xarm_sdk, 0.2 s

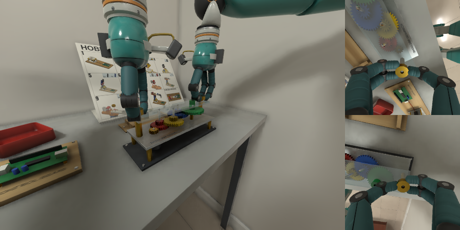R 455 -252 865, 0 1 -100, 51 -86 -1, 13, tips 0 -16 129, 12 14 130, -12 14 130. L 395 -60 864, 0 0 -100, -97 23 0, 13, tips 0 17 129, 12 -14 130, -12 -13 130. Base. Camera 180 -38 942, 86 -38 -34, -40 -91 0
right.set_servo_cartesian([454.9, -251.5, 864.6, -179.3, -0.4, 30.5])
right.set_gripper_position(87)
right.move_thumb(0.0, -16.3, 128.8)
right.move_index(11.5, 13.6, 130.2)
right.move_middle(-11.5, 13.8, 129.9)
left.set_servo_cartesian([394.8, -60.0, 864.1, -180.0, 0.2, -103.4])
left.set_gripper_position(90)
left.move_thumb(0.0, 16.9, 128.9)
left.move_index(11.5, -13.6, 129.5)
left.move_middle(-11.5, -13.5, 129.6)
base.move(0.0, 0.0, 0.0)

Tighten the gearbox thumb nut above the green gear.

right.set_servo_cartesian([454.9, -251.8, 861.6, -180.7, -0.2, 29.0])
right.set_gripper_position(0)
right.move_thumb(0.0, -17.3, 128.8)
right.move_index(11.5, 13.6, 131.2)
right.move_middle(-11.5, 13.8, 130.9)
left.set_servo_cartesian([394.8, -60.0, 864.1, -180.0, 0.1, -103.8])
left.set_gripper_position(0)
left.move_thumb(0.0, 17.9, 128.9)
left.move_index(11.5, -13.6, 130.5)
left.move_middle(-11.5, -13.5, 130.6)
base.move(0.1, 0.0, 0.0)
